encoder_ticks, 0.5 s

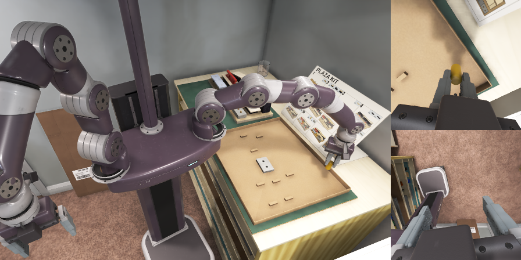R joints 44 -4 9 128 0 47 -44, 248 -369 352, 0 0 -100, 0 -100 0, 94. L joints 62 67 15 48 0 51 61, 311 668 104, 0 0 -100, 84 54 0, 20. Torso joints 944. Base. Camera 643 -167 919, -67 34 -66, 47 88 -2
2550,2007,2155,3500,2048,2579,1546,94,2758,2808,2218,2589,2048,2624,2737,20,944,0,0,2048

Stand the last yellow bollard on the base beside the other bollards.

2561,1995,2155,3510,2050,2578,1534,94,2764,2800,2223,2597,2052,2618,2729,0,944,-60,11,2048
